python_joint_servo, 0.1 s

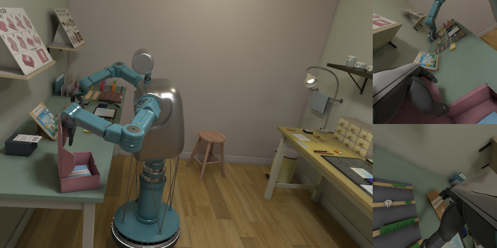R joints 118 54 -119 107 58 -89 105, 543 -377 885, -8 -11 -99, 62 -78 4, 96, tips 15 -32 110, 21 125 111, 4 126 113. L joints 62 79 -44 112 113 -62 -39, 461 294 945, 6 -13 -99, -42 89 -14, 61, tips 15 -9 124, 21 -84 126, 4 -84 125. Torso joints 219. Base. Camera 178 1621 1570, -19 -92 -34, -98 14 16
right.servo_j([2.062, 0.937, -2.077, 1.863, 1.014, -1.551, 1.834])
right.gripper.move(0.096)
right.move_thumb(0.015, -0.032, 0.110)
right.move_index(0.021, 0.125, 0.111)
right.move_middle(0.004, 0.126, 0.113)
left.servo_j([1.086, 1.379, -0.774, 1.963, 1.973, -1.080, -0.684])
left.gripper.move(0.061)
left.move_thumb(0.015, -0.009, 0.124)
left.move_index(0.021, -0.084, 0.126)
left.move_middle(0.004, -0.084, 0.125)
torso.move(0.219)
base.move(0.000, 0.000, 0.000)

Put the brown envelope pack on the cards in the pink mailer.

right.servo_j([2.052, 0.967, -2.113, 1.732, 1.014, -1.473, 1.799])
left.servo_j([1.082, 1.380, -0.776, 1.965, 1.969, -1.075, -0.685])
left.move_thumb(0.016, -0.009, 0.124)
left.move_middle(0.004, -0.085, 0.125)
torso.move(0.221)
